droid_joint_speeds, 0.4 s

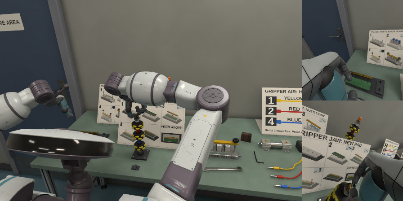R joints 152 23 -94 102 -99 106 -68, 728 6 261, 1 2 -100, 78 -62 -1, 3, tips 23 41 133, 27 74 135, 9 54 87. L joints 148 76 -85 123 73 -90 92, 670 372 279, 24 -27 -93, -75 -66 0, 15, tips 24 -33 133, 26 -83 136, 9 -54 93. Torso joints 299. Base. Camera -213 -333 798, 88 24 -41, 23 -97 -6

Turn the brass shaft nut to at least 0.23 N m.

[0.37, -0.53, -0.72, -0.76, 1.25, 0.32, 1.69, 1.00, 0.001, 0.005, -0.002, 0.001, -0.007, 0.000, 0.000, 0.001, -0.005, 0.00, -0.01, 0.00, 0.00, 0.00, 0.00, 0.00, 0.87, 0.000, 0.000, 0.000, 0.000, 0.000, 0.000, 0.000, 0.000, 0.000, 0.000, 0.000, 0.000, 0.000]
